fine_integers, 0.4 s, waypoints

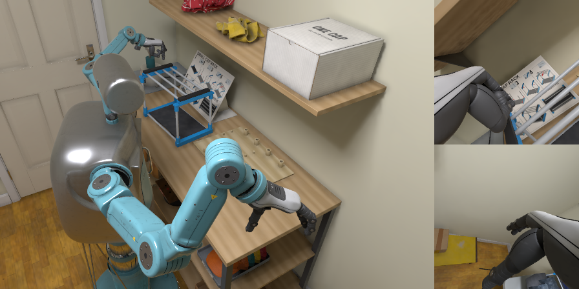R 439 -515 554, 9 -1 -100, 98 -17 9, 96, tips 15 -12 123, 21 106 124, 4 106 125. L 226 779 362, 36 5 -93, -86 -37 -36, 0, tips 21 -44 80, 17 -46 124, 6 -44 74. Base. Camera 223 -934 1122, 14 77 -62, 99 -15 4
43876,-51458,55354,23509,19820,895,9600,1503,-1203,12307,2121,10563,12425,404,10632,12533,22609,77854,36157,-23756,15975,-4074,0,2136,-4426,8016,1743,-4640,12401,632,-4375,7433,0,0,0

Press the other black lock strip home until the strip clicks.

43888,-51450,55334,23510,19826,898,9600,1500,-1198,12309,2123,10560,12426,403,10630,12534,26273,72014,38747,-23793,15838,-4190,0,2131,-4511,8104,1742,-4603,12396,656,-4375,7418,2,0,0
